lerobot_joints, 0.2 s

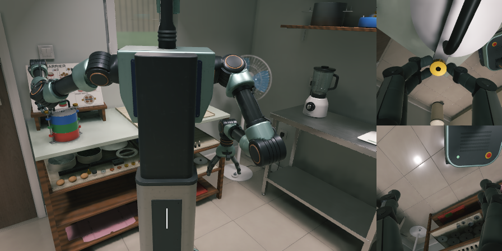R joints -50 17 139 11 -87 -77, 162 -267 794, 0 0 -100, 0 100 0, 126, tips 0 -75 146, 12 74 147, -12 74 147. L joints 34 56 62 46 -106 43, 468 651 994, 0 0 -100, -39 -92 0, 21, tips 0 20 145, 12 -18 146, -12 -19 147. Torso joints 742. Base. Camera -888 -12 1465, 92 -7 -38, -6 -100 3
{"right_j1.pos": -50.2, "right_j2.pos": 17.1, "right_j3.pos": 138.8, "right_j4.pos": 10.9, "right_j5.pos": -87.5, "right_j6.pos": -77.2, "right_grip.pos": 100, "right_thumb_x.pos": 0.0, "right_thumb_y.pos": -74.9, "right_thumb_z.pos": 145.6, "right_index_x.pos": 11.5, "right_index_y.pos": 73.7, "right_index_z.pos": 146.7, "right_middle_x.pos": -11.5, "right_middle_y.pos": 73.7, "right_middle_z.pos": 146.7, "left_j1.pos": 34.1, "left_j2.pos": 56.3, "left_j3.pos": 62.1, "left_j4.pos": 45.7, "left_j5.pos": -106.2, "left_j6.pos": 43.1, "left_grip.pos": 17, "left_thumb_x.pos": 0.0, "left_thumb_y.pos": 19.9, "left_thumb_z.pos": 145.0, "left_index_x.pos": 11.5, "left_index_y.pos": -18.3, "left_index_z.pos": 146.3, "left_middle_x.pos": -11.5, "left_middle_y.pos": -18.8, "left_middle_z.pos": 146.6, "t1.pos": 742.1, "forward.pos": 0.0, "left.pos": 0.0, "turn_left.pos": 0.0}

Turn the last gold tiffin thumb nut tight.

{"right_j1.pos": -50.2, "right_j2.pos": 17.1, "right_j3.pos": 138.8, "right_j4.pos": 10.9, "right_j5.pos": -87.5, "right_j6.pos": -77.2, "right_grip.pos": 100, "right_thumb_x.pos": 0.0, "right_thumb_y.pos": -74.9, "right_thumb_z.pos": 145.6, "right_index_x.pos": 11.5, "right_index_y.pos": 73.6, "right_index_z.pos": 146.8, "right_middle_x.pos": -11.5, "right_middle_y.pos": 73.6, "right_middle_z.pos": 146.8, "left_j1.pos": 33.7, "left_j2.pos": 56.6, "left_j3.pos": 62.5, "left_j4.pos": 46.2, "left_j5.pos": -106.3, "left_j6.pos": 43.3, "left_grip.pos": 13, "left_thumb_x.pos": 0.0, "left_thumb_y.pos": 16.0, "left_thumb_z.pos": 144.5, "left_index_x.pos": 11.5, "left_index_y.pos": -14.8, "left_index_z.pos": 145.8, "left_middle_x.pos": -11.5, "left_middle_y.pos": -17.3, "left_middle_z.pos": 146.0, "t1.pos": 742.1, "forward.pos": 0.1, "left.pos": -0.2, "turn_left.pos": 0.0}
